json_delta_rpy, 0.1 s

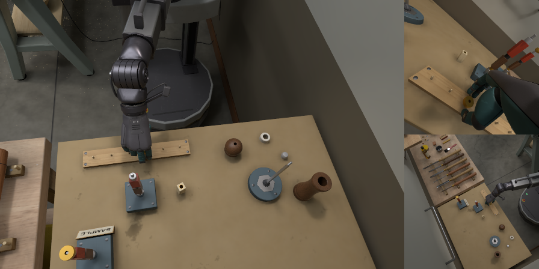R 733 -176 910, 0 0 -100, 100 -9 0, 35, tips 15 23 122, 24 73 123, 6 73 123, -9 31 78, -18 32 70. Base. Camera 1041 -157 1616, -41 20 -89, 22 97 11

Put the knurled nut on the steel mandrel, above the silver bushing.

{"arm": {"grip": 0.29, "thumb": {"thumb_x": 0.0, "thumb_y": 1.0, "thumb_z": 0.0}, "index": {"index_x": 0.0, "index_y": -1.0, "index_z": 0.0}, "middle": {"middle_x": 0.0, "middle_y": -2.0, "middle_z": 0.0}}}
